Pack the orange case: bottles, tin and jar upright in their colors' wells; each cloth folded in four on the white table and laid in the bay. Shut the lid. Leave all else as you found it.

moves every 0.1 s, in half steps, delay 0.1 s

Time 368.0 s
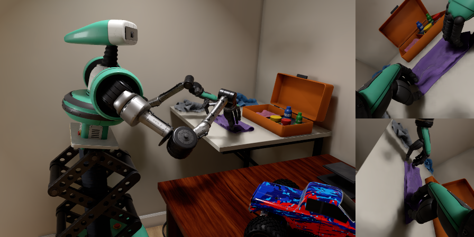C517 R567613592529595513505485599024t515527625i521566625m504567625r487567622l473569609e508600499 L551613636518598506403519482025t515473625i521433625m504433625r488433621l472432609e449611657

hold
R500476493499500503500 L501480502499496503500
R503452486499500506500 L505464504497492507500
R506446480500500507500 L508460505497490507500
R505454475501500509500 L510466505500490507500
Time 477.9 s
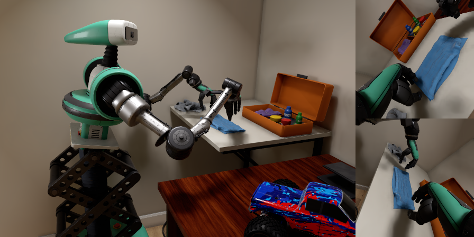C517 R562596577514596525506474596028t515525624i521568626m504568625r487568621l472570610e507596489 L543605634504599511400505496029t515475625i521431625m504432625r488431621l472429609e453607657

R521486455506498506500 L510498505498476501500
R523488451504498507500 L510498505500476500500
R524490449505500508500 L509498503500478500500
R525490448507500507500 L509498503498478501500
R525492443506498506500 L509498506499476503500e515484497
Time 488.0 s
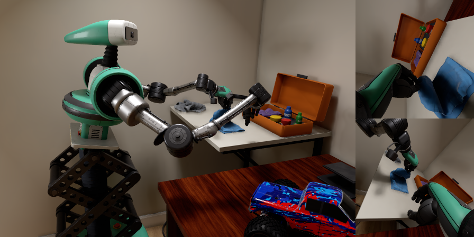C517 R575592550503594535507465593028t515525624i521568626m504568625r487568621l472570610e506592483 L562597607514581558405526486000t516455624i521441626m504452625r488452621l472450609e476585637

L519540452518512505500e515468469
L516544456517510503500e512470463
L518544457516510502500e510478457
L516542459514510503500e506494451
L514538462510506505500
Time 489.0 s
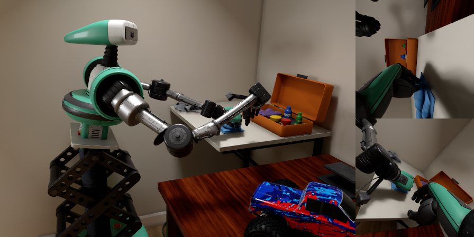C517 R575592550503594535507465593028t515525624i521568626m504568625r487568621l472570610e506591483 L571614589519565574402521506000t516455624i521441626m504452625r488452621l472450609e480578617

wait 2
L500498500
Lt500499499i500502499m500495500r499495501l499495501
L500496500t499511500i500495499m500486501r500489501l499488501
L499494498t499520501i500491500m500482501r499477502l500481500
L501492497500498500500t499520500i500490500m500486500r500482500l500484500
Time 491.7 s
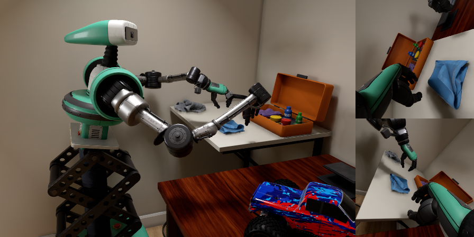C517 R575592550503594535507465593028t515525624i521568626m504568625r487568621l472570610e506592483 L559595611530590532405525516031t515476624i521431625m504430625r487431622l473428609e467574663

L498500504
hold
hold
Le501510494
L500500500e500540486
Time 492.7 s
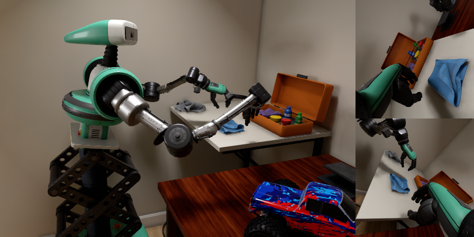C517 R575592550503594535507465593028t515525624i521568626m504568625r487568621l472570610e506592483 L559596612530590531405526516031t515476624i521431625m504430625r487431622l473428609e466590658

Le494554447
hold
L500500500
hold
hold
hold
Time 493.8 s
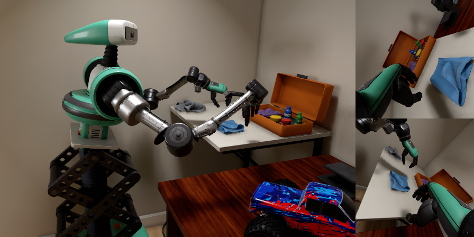C517 R575592553507596526510473596052t515514624i521581626m504581625r487581621l473581609e506590483 L560594617531590531405528513031t515476624i521431625m504430625r487431622l473428609e464597653

R493504540472510490500 L513484549494490494500
R493502548471512488500 L515480555495490492500
R489504553471512488500 L515484555495490492500
R488508555470512486500 L515486555493488493500
R488508558471512488500 L515488555492488491500
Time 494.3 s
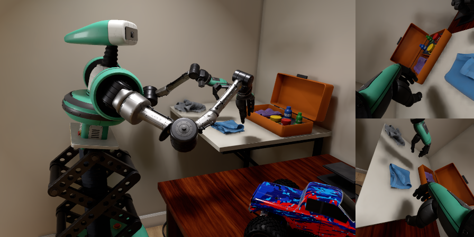C517 R573594564519598498518499598055t515512624i521582626m504582625r487582621l472585609e511587489 L564590631533590528406534502031t515476624i521431625m504430625r487431622l473428609e462596657

R489510560473512489500 L515488555493490490500
R488512565477514491500 L515490555493490490500
R486518574484514494500 L515490555491490489500
R486526581492514495500e514498558 L516490557491490489500
R484534582496516498500 L516490557493490490500
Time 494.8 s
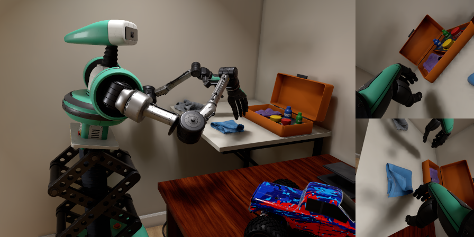C517 R569599582524595478531514594055t515512624i521582626m504582625r487582621l472585609e517586504 L569587646539589525410542490031t515476624i521431625m504430625r487431622l473428609e460596661

R484538578498516497500 L513490553495492492500
R485542558498510497500 L509494547496494493500
R490538535499504498500 L507494536497496495500
R492530517 L505496523
R495522508 L504496514499498498500
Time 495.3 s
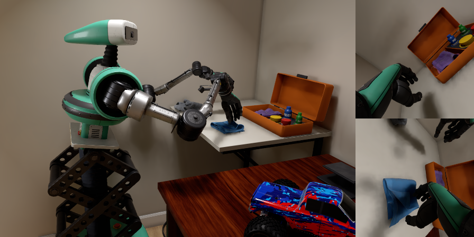C517 R566608596523594474539516591055t515512624i521582626m504582625r487582621l472585609e517588513 L571586656542588523413546484031t515476624i521431625m504430625r487431622l473428609e458596663

R498510504
hold
hold
hold
R499504498
R499508498
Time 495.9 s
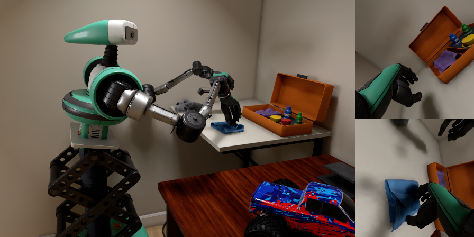C517 R566610596523594474539515591055t515512624i521582626m504582625r487582621l472585609e516590514 L572585658543587523413547483031t515476624i521431625m504430625r487431622l473428609e458595663

R498510497
R497512495
R495512489
R492508481
R489504479
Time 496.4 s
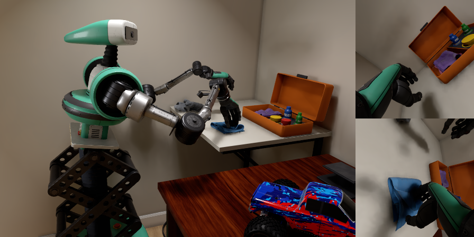C517 R565613594523594474539515591056t515512624i521582626m504582625r487582621l472585609e515591511 L572585658542588523413547483031t515476624i521431625m504430625r487431622l473428609e458595663

R489502479
R489498476i501500500
R489500476
R489500479
R492500484i500499500
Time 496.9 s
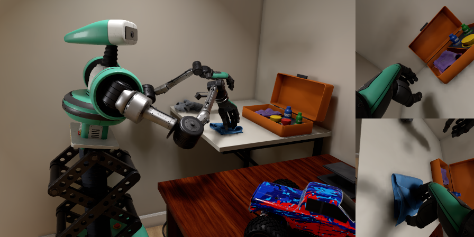C517 R562614588523594475539515591056t515511624i521583626m504582625r487582621l472585609e514593505 L572585658543588523413547483031t515476624i521431625m504430625r487431622l473428609e458595663

R494500487
R497500492
R498498497
hold
hold
R500500500
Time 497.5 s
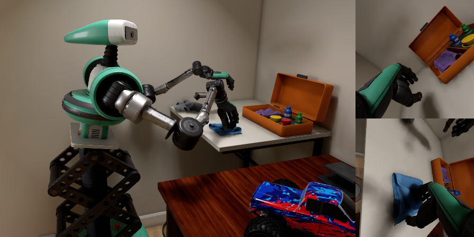C517 R561613586523594474539515591056t515511624i521582626m504582625r487582621l472585609e513593503 L572585658543587523413547483031t515476624i521431625m504430625r487431622l473428609e458595663

R499500498
R497498495
R495496489i500499499
R493496483
R489496476
R485496469i500501501
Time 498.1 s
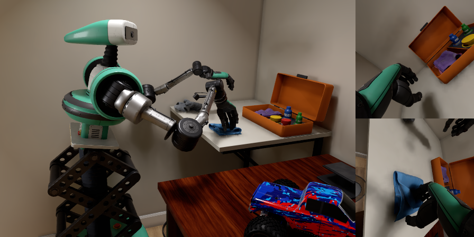C517 R560613584523594474539515591055t515511624i521581625m504582625r487582621l472585609e513593501 L572585658543588523413547483031t515476624i521431625m504430625r487431622l473428609e458595663

R481498464i500501501
R483500466
R487498473
R491498482
R492498488
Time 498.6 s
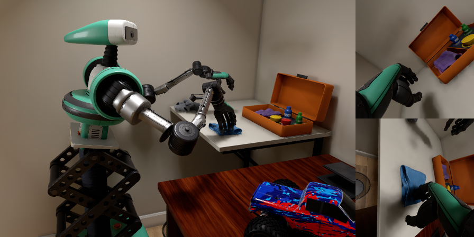C517 R556613575523594474539515591056t515511624i521582626m504582625r487582621l472585609e509593491 L572585658543587523413547483031t515476624i521431625m504430625r487431622l473428609e458595663

hold
R499500498
hold
R500500500
hold
R497500495
R494500487
R490498480
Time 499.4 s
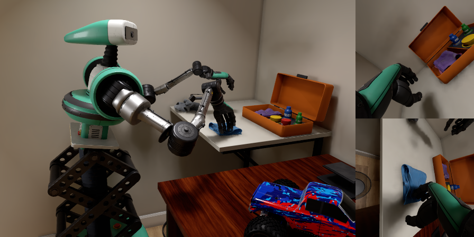C517 R555613574523594474539515591056t515511624i521582626m504582625r487582621l472585609e509593489 L572585658542588523413547483031t515476624i521431625m504430625r487431622l473428609e458595663

R485498474
R483496466
R479492461501500502500
R483482466501498502500
R487474477504494502500
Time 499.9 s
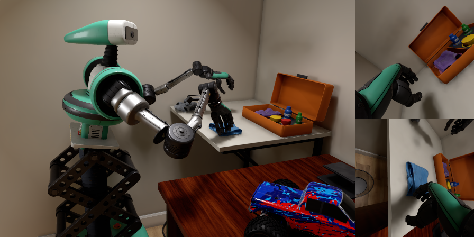C517 R551611565523594475539515591056t515511624i521582626m504582625r487582621l472585609e504590480 L572585658543588523413547483031t515476624i521431625m504430625r487431622l473428609e458595663

R497468495508490505500
R504468507509486506500
R509470513509484506500
R510476515509484506500
R510482520506484506500
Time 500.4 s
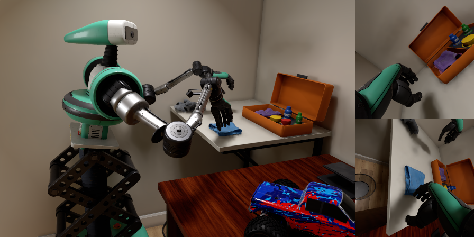C517 R551604565522596483529511595056t515511624i521582626m504582625r487582621l472585609e505589480 L572585658543587523413547483031t515476624i521431625m504430625r487431622l473428609e458595663

R510484522502482506500
R510486527500482507500
R510488529500482507500
R510490534502482506500
R511492536502482506500
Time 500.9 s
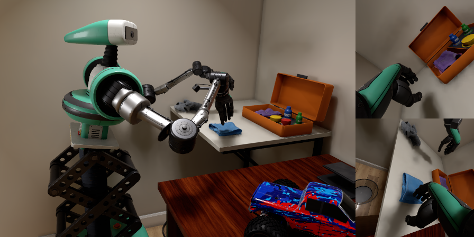C517 R554600573517598489511510599056t515511624i521582626m504582625r487582621l472585609e511588490 L572585658542587523413547483031t515476624i521431625m504430625r487431622l473428609e458595663

R509496532502484506500
R506496527501488504500
R505498518501492502500
R503498512501496502500
hold
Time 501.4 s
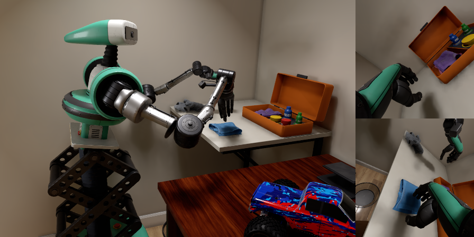C517 R555599580515599491499509600056t515511624i521582626m504582625r487582621l472585609e514588497 L572585658542587523413547483031t515476624i521431625m504430625r487431622l473428609e458595663

hold
hold
R501500509500498500500t500505500i500495500m500495500r500495500l500493500 L502498506
R501500521498496501500i500490500 L506498513499498498500
R499502532497494502500t500505500i500495500m500495500r500495500l500493500 L511498521499498496500
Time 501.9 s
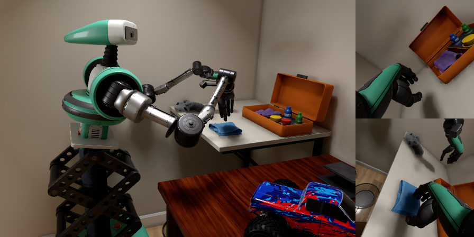C517 R556599582514599491497509600049t515514624i521578626m504579625r487579621l472579609e515588500 L573585659543587523413547483031t515476624i521431625m504430625r487431622l473428609e458595663

R500506540497492502500t500504500i500494500m500495500r500495500l500496500 L516498525499498496500
R501512549498488504500t500504500m500495500r500495500 L521498536498498494500
R501516557498484504500t500504500 L526498540497498492500
R500522558496484505500t500502500i500498500m500499500 L528498544495496492500
R500526555496484505500t500506499i500497499m500498499 L528500544495496492500
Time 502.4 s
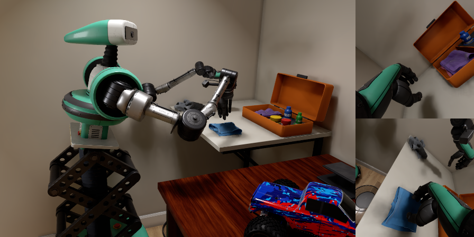C517 R556603596511599489485512598037t515520625i521572626m504573625r487573621l472575609e517586513 L579585668547585522417551479031t515476624i521431625m504430625r487431622l473428609e460593663

R500536548498484504500t500501500i500500499m500499500 L528500544495494492500
R499544539499486503500t500501500i500501500 L528500544493494493500
R498544523499490503500m500501500 L524500537493494493500
R500538507 L519500528496494493500
R500526500 L512500518498496497500
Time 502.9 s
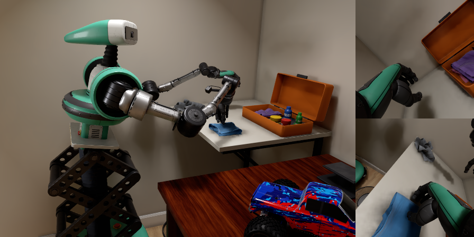C517 R556614604509599489474513596035t515522624i521572625m504572625r487573621l472575609e517588522 L586585679551584520421555472031t515476624i521431625m504430625r487431622l473428609e463589661

R499518498e499504491 L508500512498498497500
hold
R500502500 L500500500500500500500
hold
hold
